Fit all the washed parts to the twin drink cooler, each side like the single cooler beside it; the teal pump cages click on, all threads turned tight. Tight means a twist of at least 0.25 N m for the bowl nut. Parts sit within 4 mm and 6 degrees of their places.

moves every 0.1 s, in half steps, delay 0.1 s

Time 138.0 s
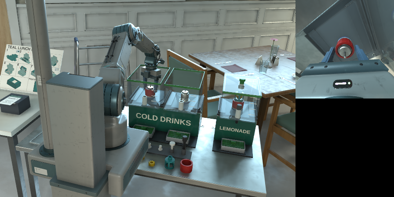C524 R508677662501600498587499451066e476581589

R500500500501384502500
R501500498500384500500e520494495
R500498500500384500500
R500500500499384502500
R502500501499384502500
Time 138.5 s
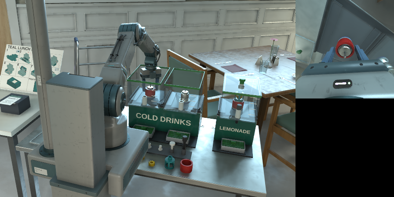C524 R508677662501600498587500549066e483580587

R501500498499384502500
R498498499500384500500
R500498500500384500500
R500500500499384502500
R500500500499386502500
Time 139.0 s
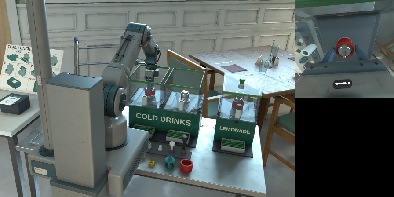C524 R508677662501600498504502600066e490580585

R502500501499392502500e520502495
R500500500499430502500
R500500500500470500500
hold
R500498500502500501460
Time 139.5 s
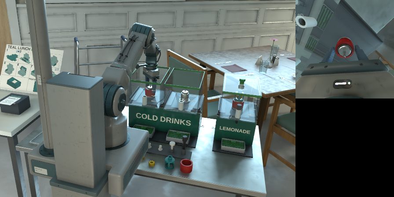C524 R508677662501600498454502589066e493580585

R500500500500502500460
R500500500500502500460
R500500500500500500490
R500500500500508500490
R500500500500546500490
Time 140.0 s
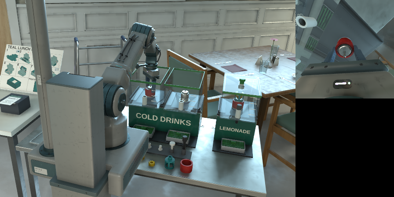C524 R508677662501600499456502590056e493580585

R500500500500588500500
R500502500501610498500
R500502500501614498500
R500502500501616498500
R500502500499616498500
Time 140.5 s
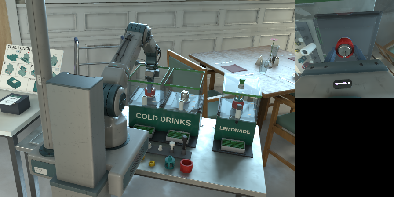C524 R508677662500600499541501591056e487579586

R500502500499616498500
R500502500499616498500
R500502500499616498500
R500502500499616498500
R500502500499616498500e466510512
